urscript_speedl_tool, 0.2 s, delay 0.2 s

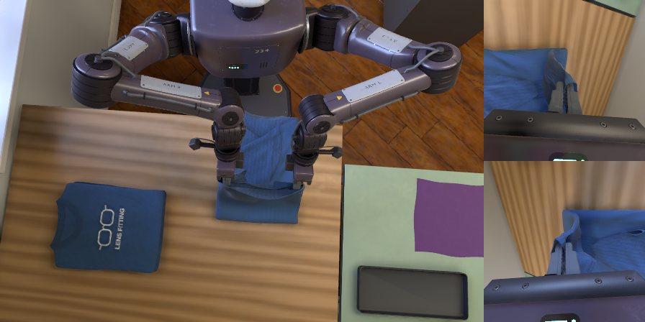R -36 1063 98, -3 86 -51, 5 51 86, 4. L 169 1064 87, -3 86 -50, -5 -50 -86, 4. Base. Camera 2074, 1 99 14, 100 -1 0

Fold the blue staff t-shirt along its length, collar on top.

speedl(in_tool([0.000, -0.006, 0.008, 0.00, 0.00, 0.00]), a=5) # right
rq_move(253) # right
speedl(in_tool([0.000, 0.006, 0.008, 0.02, 0.00, 0.00]), a=5) # left
rq_move(255) # left
set_base([0.008, -0.001, 0.00])
